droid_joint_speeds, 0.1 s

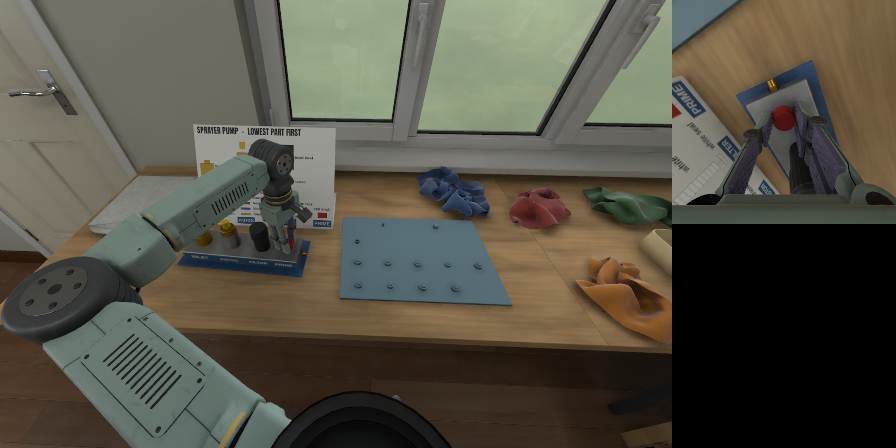R joints -80 94 87 101 86 92 87, 672 250 800, 0 0 -100, -95 31 0, 28. Torso joints 587. Base. Camera 235 18 1321, 70 16 -69, 22 -98 0

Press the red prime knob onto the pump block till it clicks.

[0.00, -0.02, 0.03, 0.00, 0.03, -0.02, 0.00, 0.86, -0.001, 0.000, 0.000, 0.00]
